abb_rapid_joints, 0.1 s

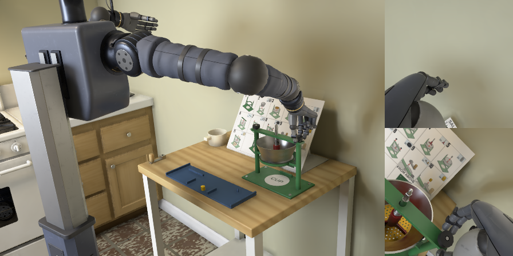R joints 11 82 -31 95 64 -36 25, 494 -515 208, 0 0 -100, 100 -10 0, 31, tips 15 24 125, 24 70 126, 6 70 125, -9 39 65, -21 39 59. L joints 56 38 -27 139 32 -91 133, 516 115 610, 59 -79 -19, -77 -62 16, 96, tips 15 12 123, 21 -106 124, 4 -106 125, -13 -107 122, -28 -104 102. Torso joints 917. Base. Camera -670 -989 693, 74 59 -33, 60 -80 -8
T_ROB_R: MoveAbsJ [11.1,82.3,-31.2,95.4,64.4,-36.1,25.2], vmax, fine, tool0;
T_ROB_R: g_MoveTo 31.1;
T_ROB_R: Set_thumb [14.9,23.7,124.6];
T_ROB_R: Set_index [23.7,69.6,125.6];
T_ROB_R: Set_middle [6.1,70.0,125.2];
T_ROB_R: Set_ring [-9.4,39.5,65.0];
T_ROB_R: Set_little [-21.5,38.6,59.2];
T_ROB_L: MoveAbsJ [56.4,37.5,-27.4,138.6,32.1,-90.6,133.4], vmax, fine, tool0;
T_ROB_L: g_MoveTo 96.0;
T_ROB_L: Set_thumb [15.0,12.0,123.1];
T_ROB_L: Set_index [21.1,-105.7,124.2];
T_ROB_L: Set_middle [4.0,-106.2,125.3];
T_ROB_L: Set_ring [-12.6,-106.9,121.5];
T_ROB_L: Set_little [-28.2,-104.4,102.2];
Set_torso [917.1];
Set_base [0.0,0.0,0.0];

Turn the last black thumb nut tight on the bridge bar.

T_ROB_R: MoveAbsJ [11.2,82.2,-31.2,95.3,64.4,-36.2,25.2], vmax, fine, tool0;
T_ROB_R: g_MoveTo 29.1;
T_ROB_R: Set_thumb [14.9,25.7,124.6];
T_ROB_R: Set_index [23.7,67.6,125.6];
T_ROB_R: Set_middle [6.1,69.0,125.2];
T_ROB_R: Set_ring [-10.4,40.5,65.8];
T_ROB_R: Set_little [-20.5,38.6,59.7];
